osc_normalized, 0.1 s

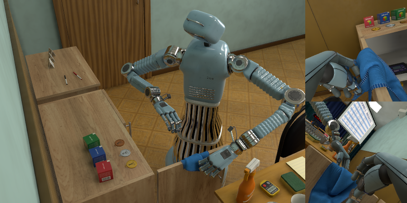R 406 -82 836, 30 30 -91, 64 64 42, 52, tips 16 55 128, 24 123 127, 7 123 127, -11 124 123, -28 127 106. L 546 115 764, -26 -34 -91, -80 60 0, 0, tips 16 -83 125, 27 -90 127, 7 -92 127, -11 -90 122, -28 -93 106. Camera 1497 187 1787, -77 -27 -57, -33 95 -1

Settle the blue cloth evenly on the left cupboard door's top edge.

[0.000, 0.000, 0.000, 0.000, 0.000, 0.000, 0.04, 0.000, 0.000, 0.000, 0.000, 0.000, 0.000, 0.000, 0.000, 0.000, 0.000, 0.000, 0.000, 0.000, 0.000, 0.000, 0.002, 0.001, -0.014, 0.000, 0.000, 0.000, 0.99, 0.000, 0.000, 0.000, 0.000, 0.000, 0.000, 0.000, 0.000, 0.000, 0.000, 0.000, 0.000, 0.000, 0.000, 0.000]
